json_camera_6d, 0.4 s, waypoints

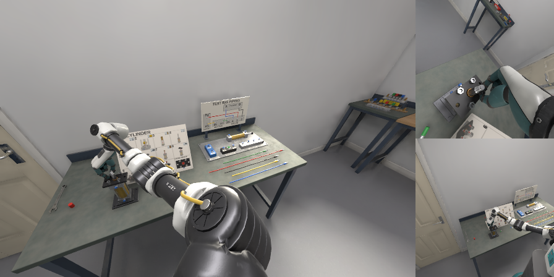R -473 174 667, 0 82 57, -74 39 -55, 0, tips 10 35 125, 20 56 126, 7 45 70, -10 41 63, -22 41 56. Base. Head -74 35. Camera 1564, 0 -82 -57
{"arm": {"position": [-0.473, 0.174, 0.667], "rotation": [0.669, 0.426, -0.609, -0.743, 0.385, -0.547], "gripper": 0.000, "thumb": [0.010, 0.035, 0.125], "index": [0.020, 0.056, 0.126], "middle": [0.007, 0.045, 0.070], "ring": [-0.010, 0.041, 0.063], "little": [-0.022, 0.041, 0.056]}, "base": [0.000, 0.000, 0.000], "head": [-1.300, 0.608]}

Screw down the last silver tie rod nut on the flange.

{"arm": {"position": [-0.473, 0.174, 0.668], "rotation": [0.669, 0.427, -0.609, -0.744, 0.385, -0.546], "gripper": 0.000, "thumb": [0.016, 0.034, 0.125], "index": [0.016, 0.059, 0.126], "middle": [0.007, 0.045, 0.069], "ring": [-0.010, 0.041, 0.063], "little": [-0.022, 0.041, 0.056]}, "base": [0.000, 0.000, 0.000], "head": [-1.299, 0.608]}
